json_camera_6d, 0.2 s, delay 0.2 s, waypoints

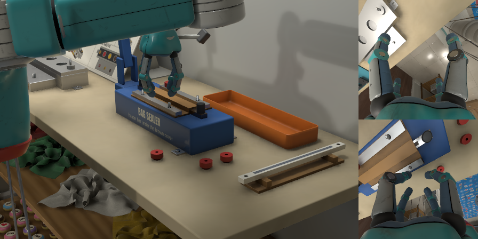R -37 -65 1230, 1 94 35, -66 27 -71, 41, tips 0 -27 123, 27 0 124, 0 27 123, -27 0 124. L -416 -235 1508, 2 94 35, 63 26 -73, 126, tips 0 73 123, 73 0 123, 0 -73 123, -73 0 123. Camera 495, -2 -94 -35
{"right": {"position": [-0.037, -0.065, 1.230], "rotation": [0.755, 0.220, -0.618, -0.656, 0.269, -0.705], "gripper": 0.041, "thumb": [0.000, -0.027, 0.123], "index": [0.027, 0.000, 0.124], "middle": [0.000, 0.027, 0.123], "ring": [-0.027, 0.000, 0.124]}, "left": {"position": [-0.416, -0.235, 1.508], "rotation": [0.776, -0.237, 0.584, 0.630, 0.262, -0.731], "gripper": 0.126, "thumb": [0.000, 0.073, 0.123], "index": [0.073, 0.000, 0.123], "middle": [0.000, -0.073, 0.123], "ring": [-0.073, 0.000, 0.123]}}

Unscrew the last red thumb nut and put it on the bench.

{"right": {"position": [-0.030, -0.092, 1.301], "rotation": [-0.095, 0.351, -0.932, -0.995, -0.017, 0.095], "gripper": 0.040, "thumb": [0.000, -0.027, 0.123], "index": [0.027, 0.000, 0.124], "middle": [0.000, 0.027, 0.123], "ring": [-0.026, 0.000, 0.124]}, "left": {"position": [-0.416, -0.235, 1.508], "rotation": [0.776, -0.238, 0.584, 0.630, 0.262, -0.731], "gripper": 0.126, "thumb": [0.000, 0.073, 0.123], "index": [0.073, 0.000, 0.123], "middle": [0.000, -0.073, 0.123], "ring": [-0.073, 0.000, 0.123]}}
